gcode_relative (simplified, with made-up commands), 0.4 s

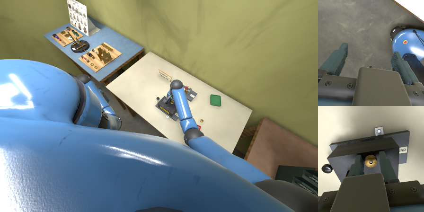R 494 71 95, 0 0 -100, -28 -96 1, 35. L 300 596 123, 0 0 -100, 0 -100 0, 94. Base. Camera 87 23 855, 40 16 -90, 38 -93 0

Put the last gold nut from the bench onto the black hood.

T1 G91 G1 X0.5 Y-2.2 Z25.7 A-0.1 B0.1 C0.4 S35.4
